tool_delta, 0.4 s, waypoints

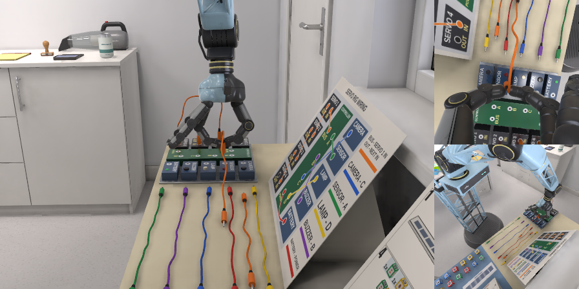R 7 381 1077, 0 97 -25, -100 -2 -9, 3, tips 0 -14 158, 30 123 159, 0 12 162, -30 126 156. Base. Camera 463, -1 33 94, 100 2 0

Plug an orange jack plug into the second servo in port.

R369499462513503456497t500517488i500503497m500471478r500500500 B500500499
